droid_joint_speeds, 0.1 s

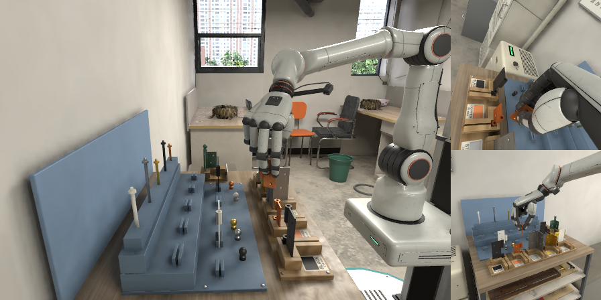R joints -5 -6 109 23 66 -91, 535 177 124, 7 7 -100, 50 86 10, 0, tips 21 57 176, 33 75 178, 8 75 177, -15 60 80, -31 59 72. Torso joints 350. Base. Camera 675 801 359, -3 -96 -29, -100 4 0

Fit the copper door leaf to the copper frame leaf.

[0.01, -0.02, 0.10, -0.02, 0.49, -0.77, 1.00, 0.000, 0.000, 0.000, 0.000, 0.000, 0.000, 0.000, 0.000, 0.000, 0.000, 0.000, 0.000, 0.000, 0.000, 0.000, 0.000, 0.000, 0.000, 0.00]
